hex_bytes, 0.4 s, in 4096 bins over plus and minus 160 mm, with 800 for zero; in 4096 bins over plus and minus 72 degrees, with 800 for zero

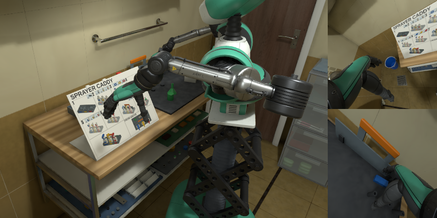R -22 734 1756, 2 100 -1, -84 2 54, 96, tips 15 -11 123, 24 105 125, 6 105 125, -10 40 66, -21 39 60. L -93 462 718, 1 100 0, 96 -1 -27, 96, tips 15 12 123, 21 -106 124, 4 -106 125, -12 -107 122, -28 -104 102. Base. Camera 797, 2 52 86, 100 -4 0

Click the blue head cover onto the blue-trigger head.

7F97FD822800800800000800800800800800800800800800800800800800800800800800800800800800000800800800800800800800800800800800800800800800800800800
